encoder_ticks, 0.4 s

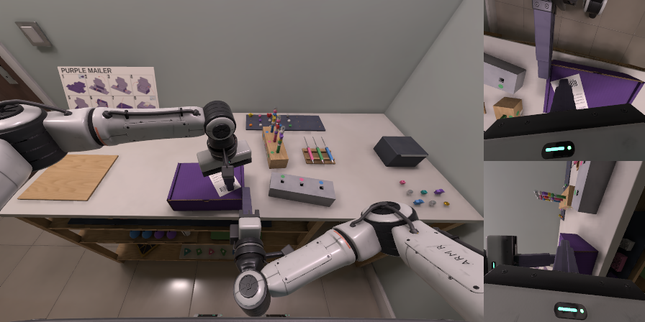R joints 50 14 -113 114 147 108 -165, 432 -13 867, 98 3 -21, -21 1 -98, 0. L joints 85 20 -95 95 82 -81 96, 455 38 865, 6 -3 -100, -34 94 -5, 0. Torso joints 359. Base. Head 0 48. Camera 146 -1 1327, 67 0 -74, 0 -100 0
2622,2204,763,3341,3725,3274,167,0,3017,2280,967,3131,2980,1125,3136,0,359,0,0,2048,2049,2595

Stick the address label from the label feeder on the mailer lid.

2621,2207,768,3340,3747,3265,163,0,3018,2271,961,3122,2985,1106,3132,0,358,0,0,2048,2047,2594
